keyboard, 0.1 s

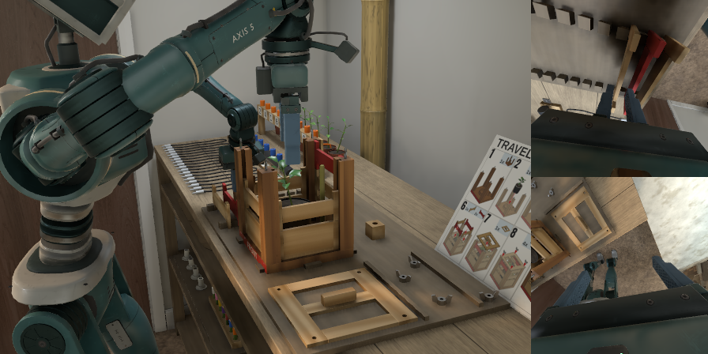R 25 242 833, -1 100 0, 3 0 -100, 110. L -91 545 1488, -9 96 25, -94 0 -33, 22. Base. Camera 638, -1 33 94, 100 4 0

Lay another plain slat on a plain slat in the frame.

L> f6
